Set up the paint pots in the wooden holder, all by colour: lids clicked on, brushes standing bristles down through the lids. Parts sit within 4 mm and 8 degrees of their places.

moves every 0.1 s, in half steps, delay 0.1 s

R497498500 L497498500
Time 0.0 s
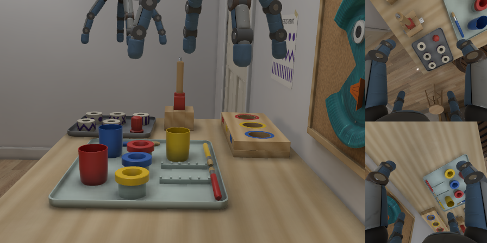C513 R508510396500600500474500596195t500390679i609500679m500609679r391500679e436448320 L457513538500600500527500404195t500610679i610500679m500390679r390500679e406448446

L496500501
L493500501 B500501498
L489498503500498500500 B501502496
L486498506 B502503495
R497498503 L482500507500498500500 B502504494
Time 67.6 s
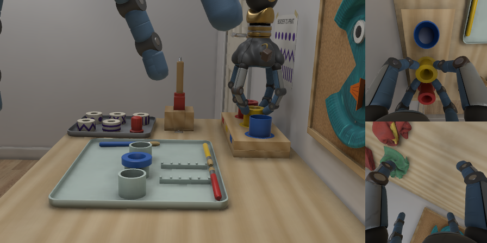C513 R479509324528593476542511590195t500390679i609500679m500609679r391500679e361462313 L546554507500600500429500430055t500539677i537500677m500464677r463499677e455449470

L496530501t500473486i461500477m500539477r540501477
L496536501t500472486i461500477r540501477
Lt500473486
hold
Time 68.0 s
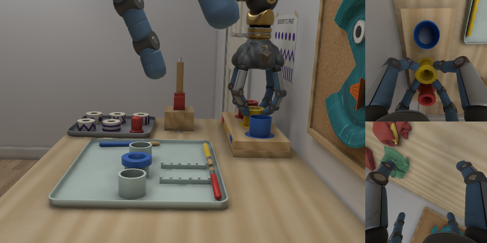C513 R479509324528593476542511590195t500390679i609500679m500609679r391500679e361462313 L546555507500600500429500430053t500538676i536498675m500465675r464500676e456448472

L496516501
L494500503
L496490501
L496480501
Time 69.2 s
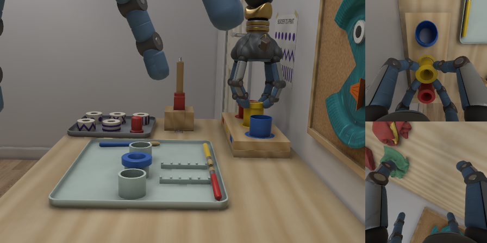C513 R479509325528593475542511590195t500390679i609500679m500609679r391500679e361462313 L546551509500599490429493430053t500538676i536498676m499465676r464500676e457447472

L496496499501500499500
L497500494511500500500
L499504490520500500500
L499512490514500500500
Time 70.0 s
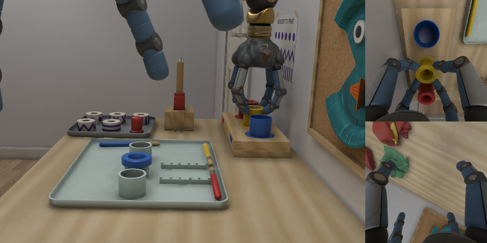C513 R479509324528593476542511590195t500390679i609500679m500609679r391500679e361462313 L546555507500600500429500429053t500538676i536498676m499465676r464500676e455449470

Lt500501500i500500501m500500501r500500501
Lt500501500i501500500m500499500r499500500
Lt500501500i501500500m500499500r499500500
Lt500501499i501500499m500499499r499500499
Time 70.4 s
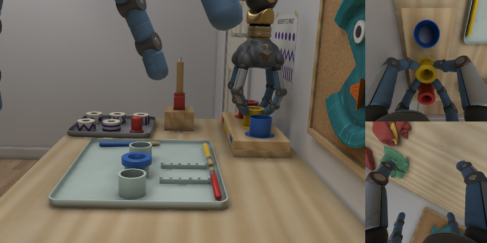C513 R479509324528593476542511590195t500390679i609500679m500609679r391500679e361462313 L546555507500600500429500429058t500540677i538498677m499463677r461500677e455449471

Lt500503500i503500500m500497500r497500500
Lt500503500r497500500
Li503500500m500497500r497500500
Lt500502501i505501501m500494501r495500501
Lt500503502i505501502m501494502
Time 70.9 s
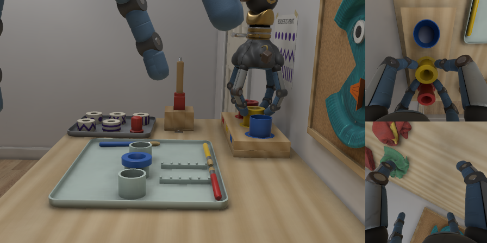C513 R479509324528593476542511590195t500390679i609500679m500609679r391500679e361462313 L546555508500600500429500429064t500543676i541498676m499460676r458500677e455449471

Lt500504502i505501502m501494502r496500502
Lr497500501
Li502501501
hold
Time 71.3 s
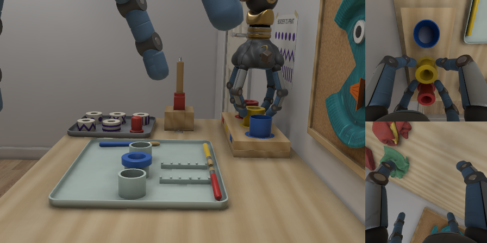C513 R479509324528593476542511590195t500390679i609500679m500609679r391500679e361462313 L546555508500600500429500429075t500547679i547499678m500453678r453500679e455449471

L494494500t500501500i502500500m500498500r499500500
L489474492i501500500r499500500
L479456482
L454462455e460510435
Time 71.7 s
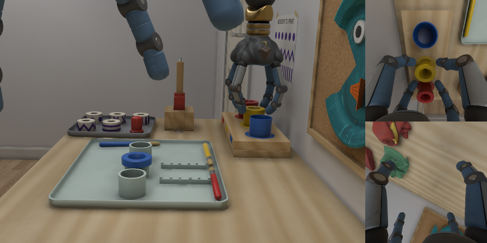C513 R479509325528593475542511590195t500390679i609500679m500609679r391500679e361462313 L545551506500600500429500429077t500548679i548500679m500451679r452500679e454449468

L432480433e439520423
L423492421e426526427
L422498423e422526437
L422502423e422520443
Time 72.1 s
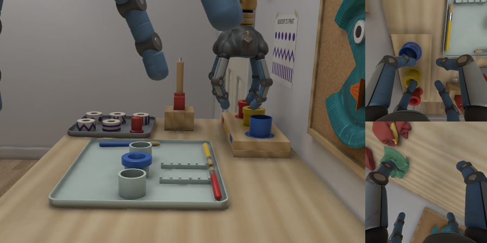C513 R479509324528593476542511590195t500390679i609500679m500609679r391500679e361462313 L531547491501600500429501430078t500548679i548500679m500451679r452500679e439454451

L422504423
L422502423
L422502423
L422500423e422504457
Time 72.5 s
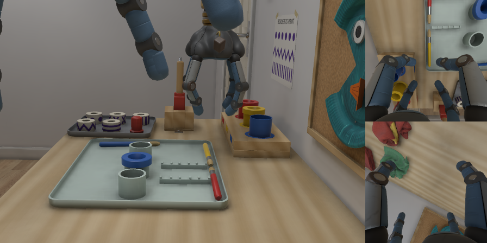C513 R479509324528593476542511590195t500390679i609500679m500609679r391500679e361462313 L514547474501600500429501429078t500548679i548500679m500451679r451500679e419459439

L422500423e423498458
L423500421e423498464
L423502421e423496467
L423502421e423490469
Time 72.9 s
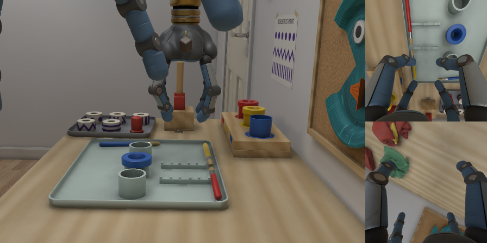C513 R479509324528593476542511590195t500390679i609500679m500609679r391500679e361462313 L498547457501600500429501429078t500548679i548500679m500451679r451500679e400460430

L423500421e425486471
L426504427
L434510435
L454520455
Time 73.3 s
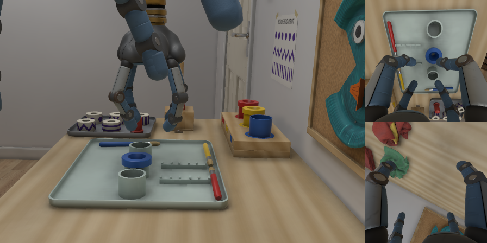C513 R479509324528593476542511590195t500390679i609500679m500609679r391500679e361462313 L481548439501600500429501429078t500548679i548500679m500451679r451500679e381458424

L474528478
L490520493
L497506500
hold
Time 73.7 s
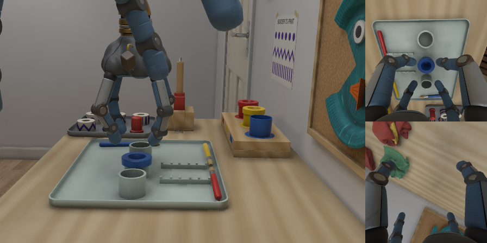C513 R479509324528593476542511590195t500390679i609500679m500609679r391500679e361462313 L477553434500600500429500429078t500548679i548500679m500451679r451500679e375458423

hold
hold
hold
hold
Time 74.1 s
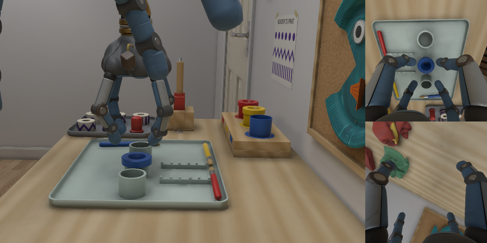C513 R479509324528593476542511590195t500390679i609500679m500609679r391500679e361462313 L476553434500600500429500429078t500548679i548500679m500451679r451500679e375458423

hold
hold
L499500504
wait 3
L500518503t500496500i496500500m500504500r504500500
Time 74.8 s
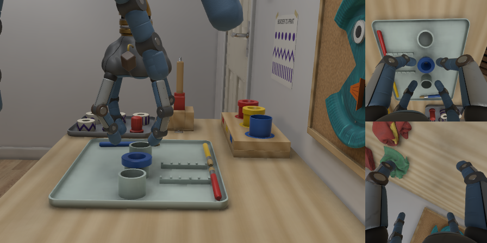C513 R479509324528593476542511590195t500390679i609500679m500609679r391500679e361462313 L476553434500600500429500429078t500548679i548500679m500451679r451500679e375458423

L500538503t500497499i495500499m500504499r505500499
L499544504t500499500i498500500m500501500r501500500
L497538503t500499500i498500500m500501500r502500500
L497530503t500495499i492500498m500508498r508500498
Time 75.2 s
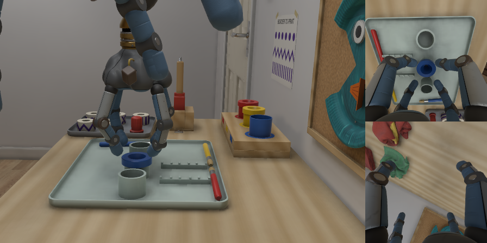C513 R479509324528593476542511590195t500390679i609500679m500609679r391500679e361462313 L477560435500600500429500429072t500546678i545500678m500454678r455500678e377460425

L499520501t500500501i499500500m500501500r501500500
L499510501t500496499i493500498m500507498r507500498
Lt500502501i504500502m500497502r496500502
Li504500501r496500501
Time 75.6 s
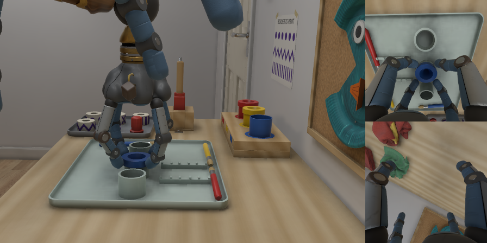C513 R479509324528593476542511590195t500390679i609500679m500609679r391500679e361462313 L476565435500600500429500429066t500543678i541500678m500458677r459500678e378461427

Lt500499500i500500501m500499501r500500501
Lt500495500i495500500m500504500r504500500
Li495500500m500505500
Lt500496500i495500500m500505500r504500500
